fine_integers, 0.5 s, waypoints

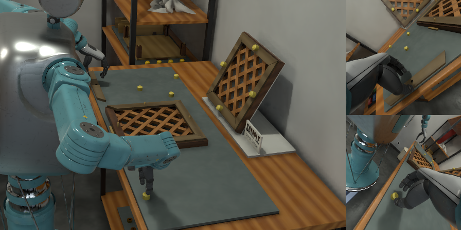R 292 -334 59, 0 0 -100, 17 99 0, 32, tips 16 23 124, 24 70 125, 6 70 125. L 349 423 67, 0 0 -100, -100 9 0, 41, tips 15 -19 125, 21 -75 126, 4 -75 125. Base. Camera -176 -1454 965, 38 79 -48, 92 -39 8
29217,-33443,5873,-2703,-31283,-2,3183,1558,2335,12427,2384,7012,12500,640,7024,12484,34862,42257,6729,21139,-23234,88,4125,1467,-1851,12456,2069,-7497,12566,392,-7454,12512,0,0,0

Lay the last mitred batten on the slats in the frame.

29268,-33424,5889,-2701,-31280,3,3202,1557,2339,12431,2385,7089,12540,639,7108,12508,34966,42307,3548,21204,-23213,43,4138,1475,-1826,12458,2072,-7487,12567,398,-7395,12517,14,0,1
